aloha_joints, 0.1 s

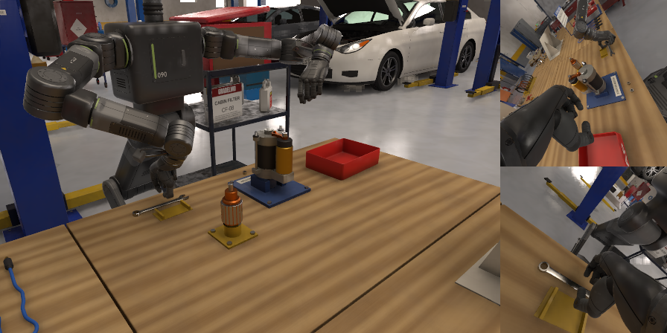R joints 79 47 -106 99 -70 86 56, 312 -233 830, 0 0 -100, -99 14 0, 12, tips 18 28 107, 18 66 107, 6 43 74, -10 40 66, -21 39 60. L joints 75 59 -63 95 108 -77 -45, 460 242 1032, 0 0 -100, -20 98 0, 14, tips 17 -27 107, 17 -67 108, 7 -43 74, -10 -40 66, -22 -39 59. Torso joints 323. Base. Camera 1147 -740 1312, -64 66 -39, 72 69 -2
[1.301, 1.026, -1.094, 1.667, 1.888, -1.337, -0.778, 0.14, 0.017, -0.027, 0.107, 0.017, -0.067, 0.108, 0.007, -0.043, 0.074, -0.010, -0.040, 0.066, -0.022, -0.039, 0.059, 1.381, 0.828, -1.854, 1.737, -1.229, 1.497, 0.976, 0.12, 0.018, 0.028, 0.107, 0.018, 0.066, 0.107, 0.006, 0.043, 0.074, -0.010, 0.040, 0.066, -0.021, 0.039, 0.060, 0.323, 0.000, 0.000, 0.000]

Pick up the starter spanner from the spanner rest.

[1.301, 1.025, -1.095, 1.666, 1.888, -1.337, -0.778, 0.14, 0.018, -0.026, 0.107, 0.017, -0.067, 0.108, 0.007, -0.043, 0.074, -0.010, -0.040, 0.065, -0.021, -0.040, 0.058, 1.365, 0.817, -1.859, 1.717, -1.241, 1.489, 0.959, 0.13, 0.017, 0.027, 0.106, 0.018, 0.066, 0.107, 0.006, 0.043, 0.074, -0.011, 0.040, 0.066, -0.021, 0.039, 0.060, 0.323, 0.000, 0.000, 0.000]
